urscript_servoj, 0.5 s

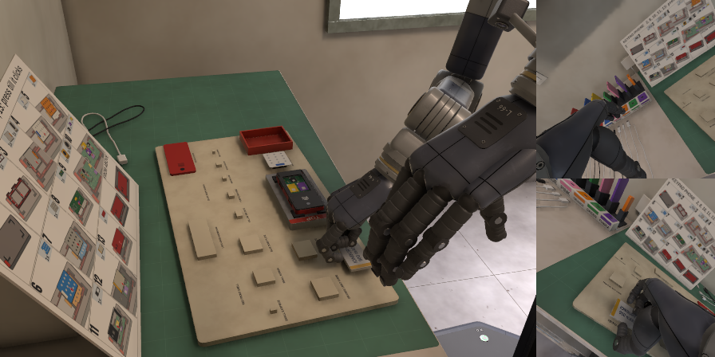R joints 0 13 -49 95 -17 -77 50, 431 23 814, 1 4 -100, 100 2 1, 22, tips 16 21 107, 17 73 108, 6 43 74, -10 41 64, -21 39 59. L joints 26 40 -15 114 18 -115 2, 477 261 1049, 0 0 -100, -100 0 0, 96, tips 15 12 123, 21 -106 124, 4 -106 125, -13 -107 122, -28 -104 102. Torso joints 605. Base. Camera 720 571 1350, -23 -81 -54, -96 27 0
servoj([0.0052, 0.2251, -0.8521, 1.6664, -0.2945, -1.3499, 0.8653]) # right
rq_move(197) # right
set_thumb([0.016, 0.021, 0.107]) # right
set_index([0.017, 0.073, 0.108]) # right
set_middle([0.006, 0.043, 0.074]) # right
set_ring([-0.010, 0.041, 0.064]) # right
set_little([-0.021, 0.039, 0.059]) # right
servoj([0.4453, 0.7008, -0.2567, 1.9979, 0.3122, -2.0116, 0.0413]) # left
rq_move(0) # left
set_thumb([0.015, 0.012, 0.123]) # left
set_index([0.021, -0.106, 0.124]) # left
set_middle([0.004, -0.106, 0.125]) # left
set_ring([-0.013, -0.107, 0.122]) # left
set_little([-0.028, -0.104, 0.102]) # left
set_torso([0.605])
set_base([0.000, 0.000, 0.0000])

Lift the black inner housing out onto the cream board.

servoj([0.1289, 0.1686, -0.7894, 1.8039, -0.2562, -1.3862, 0.6630]) # right
rq_move(174) # right
set_thumb([0.015, 0.015, 0.108]) # right
set_index([0.016, 0.079, 0.108]) # right
set_ring([-0.010, 0.041, 0.065]) # right
set_base([0.000, 0.000, 0.0002])
